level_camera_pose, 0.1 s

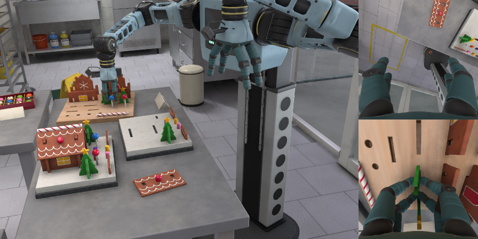R -304 515 1390, 0 100 0, -10 0 99, 6, tips 18 -12 131, 19 10 131, -19 6 132, -19 -8 131. L 119 262 824, 0 100 0, -56 0 83, 112, tips 19 66 131, 19 -66 131, -19 -66 131, -19 66 131. Base. Camera 563, -2 41 91, 100 4 0
R424629597500600500490500599006t500500500i500500500m500500500r500500500 L530566456500600500444500583112t500500500i500500500m500500500r500500500 B500500500

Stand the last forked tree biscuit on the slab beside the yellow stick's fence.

R424626598500600500490500599000t500510496i500485493m500484492r500513493
